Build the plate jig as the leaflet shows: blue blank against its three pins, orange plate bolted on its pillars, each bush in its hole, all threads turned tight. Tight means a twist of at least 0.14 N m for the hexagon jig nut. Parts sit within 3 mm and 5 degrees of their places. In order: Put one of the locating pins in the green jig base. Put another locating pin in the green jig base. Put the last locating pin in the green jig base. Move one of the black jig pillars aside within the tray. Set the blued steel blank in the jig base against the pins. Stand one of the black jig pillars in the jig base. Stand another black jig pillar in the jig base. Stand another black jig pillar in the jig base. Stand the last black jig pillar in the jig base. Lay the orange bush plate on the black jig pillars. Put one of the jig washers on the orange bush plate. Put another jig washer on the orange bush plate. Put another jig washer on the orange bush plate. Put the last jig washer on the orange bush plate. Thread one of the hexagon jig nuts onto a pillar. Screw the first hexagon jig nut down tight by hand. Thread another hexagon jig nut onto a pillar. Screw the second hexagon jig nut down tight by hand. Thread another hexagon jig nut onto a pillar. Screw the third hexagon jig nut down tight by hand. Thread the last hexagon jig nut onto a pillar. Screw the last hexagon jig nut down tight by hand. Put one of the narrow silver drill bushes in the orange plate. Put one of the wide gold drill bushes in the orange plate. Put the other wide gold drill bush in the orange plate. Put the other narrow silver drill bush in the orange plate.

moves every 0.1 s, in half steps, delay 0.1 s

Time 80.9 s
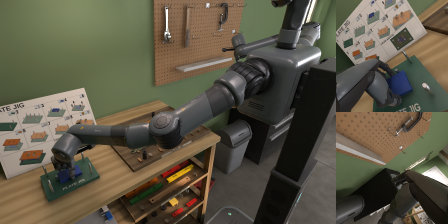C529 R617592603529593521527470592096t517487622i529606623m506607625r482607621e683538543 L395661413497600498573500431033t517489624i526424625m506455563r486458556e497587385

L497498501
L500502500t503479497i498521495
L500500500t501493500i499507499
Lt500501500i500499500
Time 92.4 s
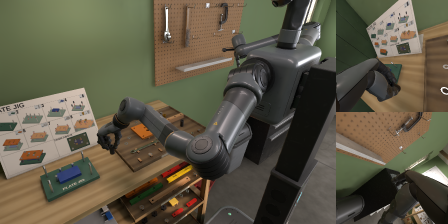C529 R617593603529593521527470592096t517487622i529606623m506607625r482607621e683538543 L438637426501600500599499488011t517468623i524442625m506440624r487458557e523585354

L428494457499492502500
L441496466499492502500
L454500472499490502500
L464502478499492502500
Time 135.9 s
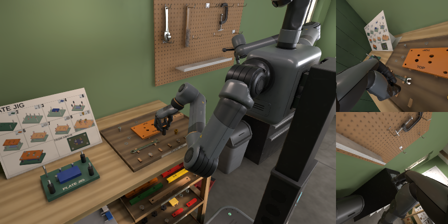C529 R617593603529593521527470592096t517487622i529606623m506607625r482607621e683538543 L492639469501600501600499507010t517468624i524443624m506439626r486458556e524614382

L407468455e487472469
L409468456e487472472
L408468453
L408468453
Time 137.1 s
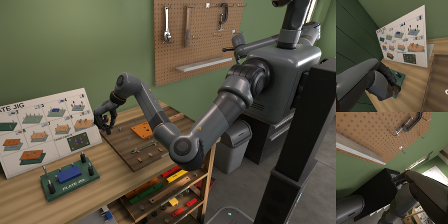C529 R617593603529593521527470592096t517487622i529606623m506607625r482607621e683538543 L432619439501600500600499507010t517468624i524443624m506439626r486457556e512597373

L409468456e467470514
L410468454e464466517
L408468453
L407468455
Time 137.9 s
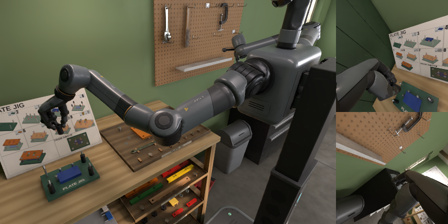C529 R617592603529593522527470592096t517487622i529606623m506607625r482607621e683538543 L392606420501600500600499507010t517468624i524443624m506439626r486457556e495582384

L422478462501500503500
L438488471
L463498483
L483506493
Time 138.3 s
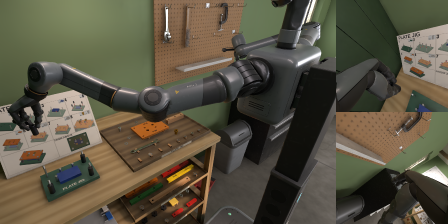C529 R617593603529593522527470592096t517487622i529606623m506607625r482607621e683538543 L375601412501600501600499507010t517468624i524443624m506439626r486457556e487570399

L494506498
hold
hold
L500500500
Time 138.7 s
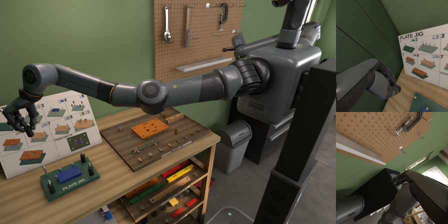C529 R617593603529593521527470592096t517487622i529606623m506607625r482607621e683538543 L373602411500600500600500507010t517468624i524443624m506439626r486457556e486568403

hold
R500508500e500508500 L500506500e500504500
R500520500e500520500 L500518500e500516500
R500532500e500532500 L501530498e500532500
R500542500e500540500 L502542501e500540500
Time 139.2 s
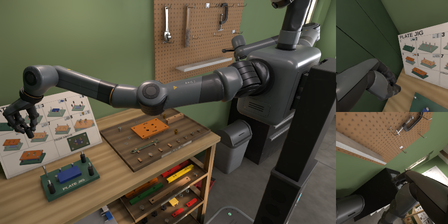C529 R617595603529593521527470592096t517487622i529606623m506607625r482607621e683540543 L373604411500600500600500507010t517468624i524443624m506439626r486457556e486569403

R500546500e499540502 L502548501e500542500
R502540501e500536500 L500540500m500511495e500536500
R502536501e500536500 L500536500e500534500
R501532498e501534498 L500530500e500532500
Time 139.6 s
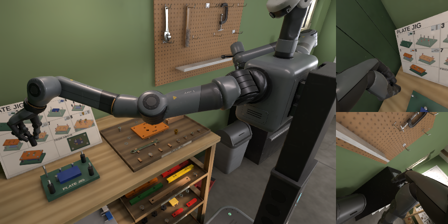C529 R617604603529593521527470592096t517487622i529606623m506607625r482607621e683548544 L373613411500600500600500507010t517468624i524443624m506439626r486457556e486578403

R501536498e500534500 L501534498e500536500
R500536500e500534500 L501534498e500536500
R500532500e500534500 L502532501e500534500
R500530500e500532500 L502530501e500532500
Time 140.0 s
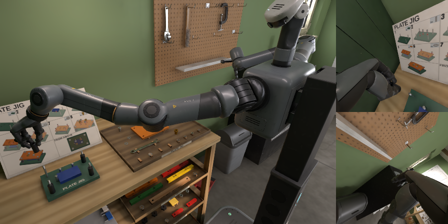C529 R617612603529593521527470592096t517487622i529606623m506607625r482607621e683556544 L373621411500600500600500507010t517468624i524443624m506439626r486457556e486586403

R502530501e500530500 L500528500e500528500
R502530501e498530499 L500528500e498530499
R500534500e501536498 L500534500e498536499
R500540500e500542500 L500540500e500542500
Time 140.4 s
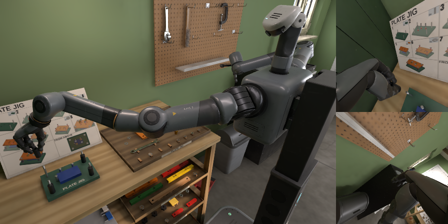C529 R617618603529593521527470592096t517487622i529606623m506607625r482607621e683562544 L373627411500600500600500507010t517468624i524443624m506439626r486457556e486592402

R501544498e500542500 L500542500e500542500
R500538500e500540500 L500538500e500538500
R500530500e501536498 L501528498e499534502
R500516500e501524498 L501514498e499524502
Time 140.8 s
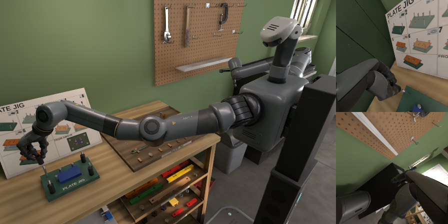C529 R617627603529593521527470592096t517487622i529606623m506607625r482607621e683571544 L372636411500600500600500507010t517468624i524443624m506439626r486457556e486601402

Le497510501
hold
hold
hold
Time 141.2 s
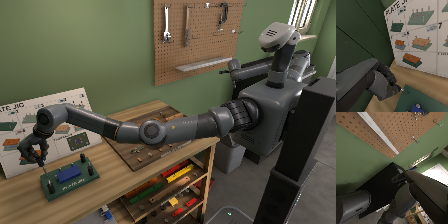C529 R617629603529593521527470592096t517487622i529606623m506607625r482607621e683574543 L373638411500600500600500507010t517468624i524443624m506439626r486457556e486604403

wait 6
L501500503
L501500506494500501500
L502502508492500502500
L502502511493502503500
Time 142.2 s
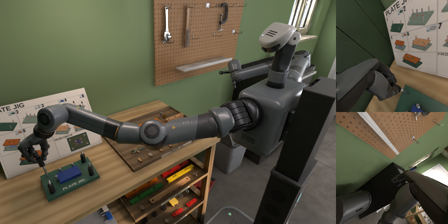C529 R617629603529593521527470592096t517487622i529606623m506607625r482607621e683574543 L373638411499600498600501507010t517468624i524443624m506439626r486457556e486604403

L502502508493500503500
L501502506493500503500
L501502503494500501500
L502506501
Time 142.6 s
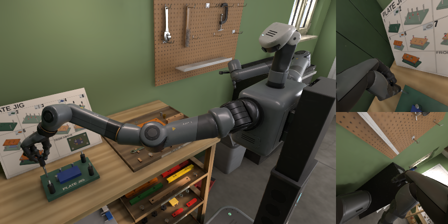C529 R617629603529593521527470592096t517487622i529606623m506607625r482607621e683574543 L373639413498600493600503507010t517468624i524443624m506439626r486457556e486606402

L502508501
L500510500
hold
L500504500
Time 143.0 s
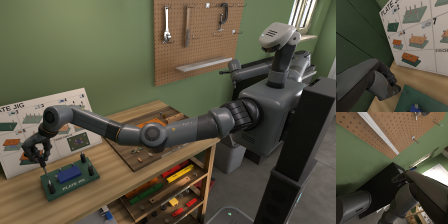C529 R617629603529593521527470592096t517487622i529606623m506607625r482607621e683574543 L373641413497600492600503507010t517468624i524443624m506439626r486457556e486607402

hold
hold
L501498498499500502500
hold
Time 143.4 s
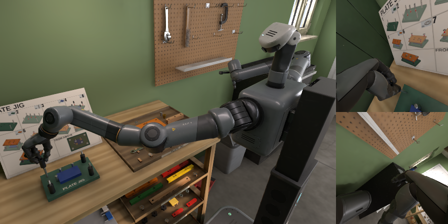C529 R617629603529593521527470592096t517487622i529606623m506607625r482607621e683574543 L373641413497600492600503507010t517468624i524443624m506439626r486457556e486607402

Li500504499m500512494
L502504501
L502518501
L500532500
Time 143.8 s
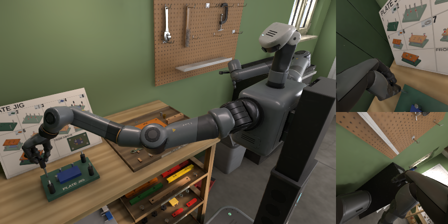C529 R617629603529593521527470592096t517487622i529606623m506607625r482607621e683574543 L373642413497600492600504507010t517468624i524443624m506440625r486457556e487608401

L498540499
L498540499
L501538498
L501532498
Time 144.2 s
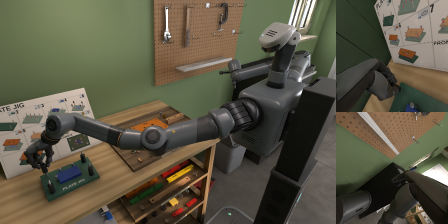C529 R617629603529593521527470592096t517487622i529606623m506607625r482607621e683574543 L373649413497600492600504507010t518468624i524443625m506440625r486457556e487611402

L500524500
L500516500500498500500
L500508500
L500504500500500500500t500492498i500502499m500506497
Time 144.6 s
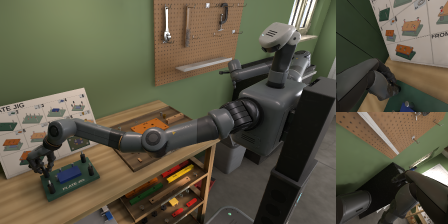C529 R617629603529593521527470592096t517487622i529606623m506607625r482607621e683574543 L373655413497600492600504507010t518468624i524443625m506440625r486457556e487613403

Lt500499500i500501500m500501500
Lt500501500i500499500m500499500
Lt500501500i500498500m500499500
Lt500502500i500498500m500498500
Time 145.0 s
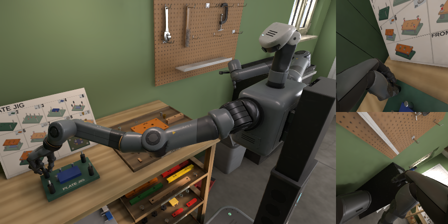C529 R617629603529593521527470592096t517487622i529606623m506607625r482607621e683574543 L373656413497600492600504507013t518469624i524442625m506438626r486457556e487613403

Lt500502500i500497500m500498500
Lt500507499i501491500m500493499r500501503
Lt500508499i501489500m500491499r500502506
Lt500505499m500494499r500503507
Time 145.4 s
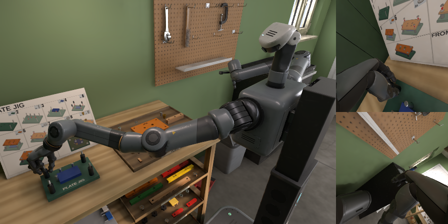C529 R617629603529593521527470592096t517487622i529606623m506607625r482607621e683574543 L373656413497600492600504507020t517473624i525438625m506435626r487458557e487613403

Lt499502500r500501506
Lr500500504
Lr500499503
Lr500500502
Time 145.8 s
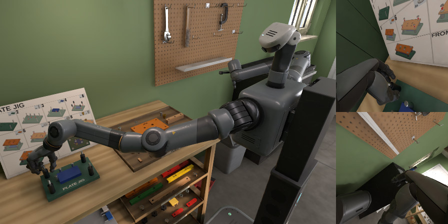C529 R617629603529593521527470592096t517487622i529606623m506607625r482607621e683574543 L373656413497600492600504507033t517478623i526429625m506429625r487460565e487613403

hold
hold
L500480500
L500460500
L500442500
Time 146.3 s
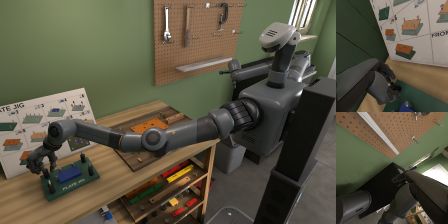C529 R617629603529593521527470592096t517487622i529606623m506607625r482607621e683574543 L373654413497600492600503507033t517478624i526429625m506429625r487460567e487612403

L501436498
L503448499
L501468498
L500486500
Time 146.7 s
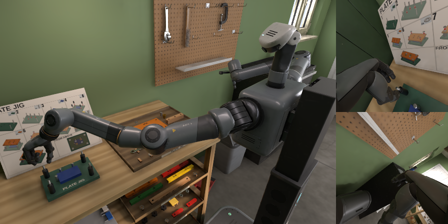C529 R617629603529593521527470592096t517487622i529606623m506607625r482607621e683574543 L373642413497600492600504507033t517478624i526429625m506429625r487460567e487608402

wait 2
L500500500
hold
Lt500503501i500495501m500504498
Lt500514501i502484502m500517487
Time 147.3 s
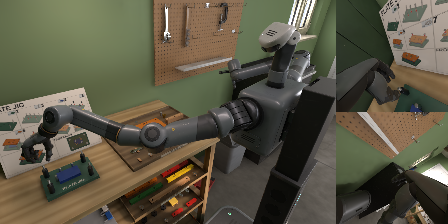C529 R617629603529593521527470592096t517487622i529606623m506607625r482607621e683574543 L373641413497600492600504507033t517478624i526429625m506429625r487460567e486607402

Lt500526500i502477501m500526469
Lt501529498i503473498m500521460
Lt501521497m500509470
Lm500500484
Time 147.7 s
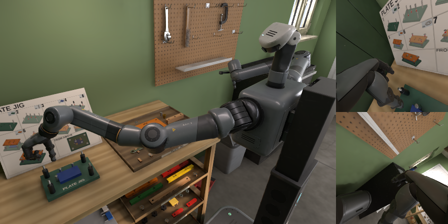C529 R617629603529593521527470592096t517487622i529606623m506607625r482607621e683574543 L373641413497600492600504507057t517502624i528404626m506455593r487460567e486608402

Lt500504499m500500493
Lm500500496
hold
R500494500 L500494500
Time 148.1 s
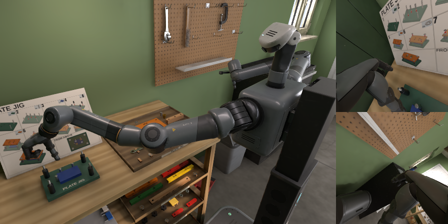C529 R617629603529593521527470592096t517487622i529606623m506607625r482607621e683574543 L373641413497600492600504507071t517513622i529396624m506456576r487460567e486608402

R500484500e500482500 L500484500e499480497
R501472498e500468500 L500472500e499466497
R503462499e500458500 L501460498e501458498
R501454498e500454500 L501454498e500456500
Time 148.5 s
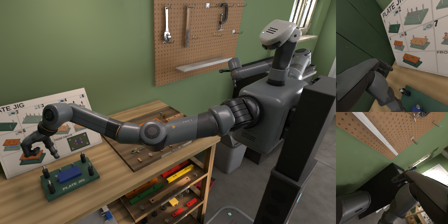C529 R617625603529593522527470592096t517487622i529606623m506607625r482607621e683571543 L373637413497600491600504507071t517513622i529396624m506456575r487460567e486604402

R500446500e501452498 L500446500e499452502
R500444500e501454498 L500444500e499452502
R502452501e501454498 L500450500e500454500
R502458501e500456500 L500456500e500456500
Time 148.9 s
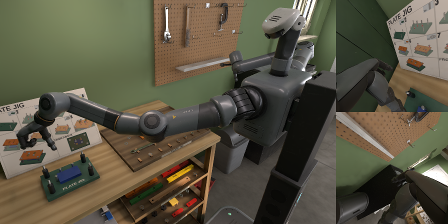C529 R617614603529593522527470592096t517487622i529606623m506607625r482607621e683561543 L373626413497600492600504507071t517513622i529396624m506456575r487460567e486594402

R500458500e500458500 L500458500e500456500
R500456500e500456500 L500456500e500456500
R500456500e500456500 L500456500e500456500
R500456500e500456500 L500456500e500456500
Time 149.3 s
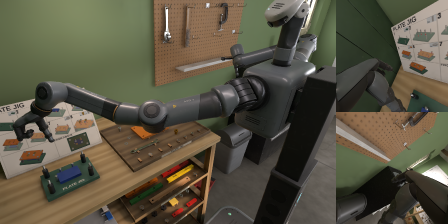C529 R617605603529593521527470592096t517487622i529606623m506607625r482607621e683551543 L373617413497600492600504507071t517513622i529396624m506456575r487460567e486584402

R501458498e500458500 L500456500e500458500
R500460500e500460500 L500460500e500460500
R500462500e500460500 L500462500e500462500
R500462500e500462500 L500462500e500462500
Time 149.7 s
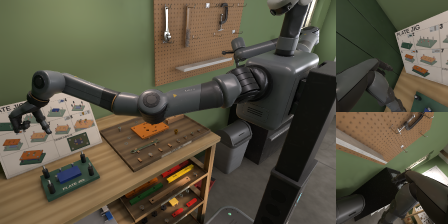C529 R617596603529593521527470592096t517487622i529606623m506607625r482607621e683542543 L373608413497600492600504507071t517513622i529396624m506456575r487460567e486575402

R500462500e500462500 L500462500e500462500
R500462500e500462500 L500462500e500462500
R500464500e500464500 L500462500e500464500
R500468500e500466500 L502466501e501466498
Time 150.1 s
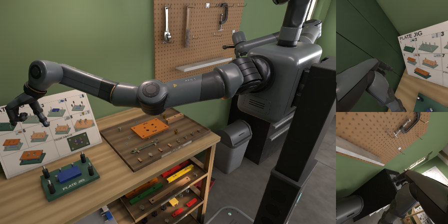C529 R617588603529593521527470592096t517487622i529606623m506607625r482607621e683534543 L373600413497600492600504507071t517513622i529396624m506456575r487460567e486567402

R500468500e502466501 L501468498e501466498
R501472498e501466503 L501472498e502466501
R501482498e499474502 L500482500e502476501
R500492500
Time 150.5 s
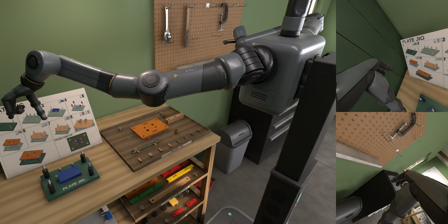C529 R617581603529593521527470592096t517487622i529606623m506607625r482607621e683527543 L373593413497600492600504507071t517513622i529396624m506456575r487460567e486560402

hold
hold
hold
hold
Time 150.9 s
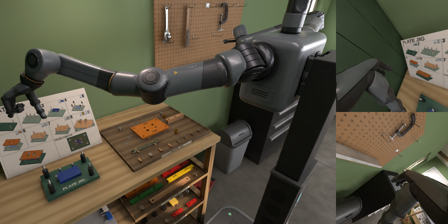C529 R617580603529593521527470592096t517487622i529606623m506607625r482607621e683525543 L373592413497600492600504507071t517513622i529396624m506456575r487460567e486558402

L514504512t500495502i500503501
L528512523t499490502i499509501
L540520537t500488501i499511500
L551526546500502500500t500489500i499510499
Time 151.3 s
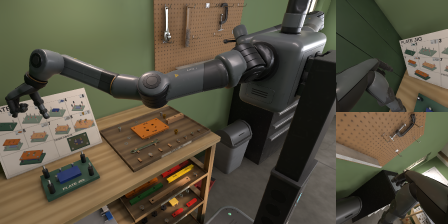C529 R617580603529593521527470592096t517487622i529606623m506607625r482607621e683525543 L375593415497600492600504507063t517508623i528401626m506456575r487460567e488561399

L560534557501514498500t500489500i499509500
L568538564499528497500t500488500i499512500
L571538567499536497500t500498500i500502500
L571538567502536497500t500495500i500504500m500500499r500500499e529528464
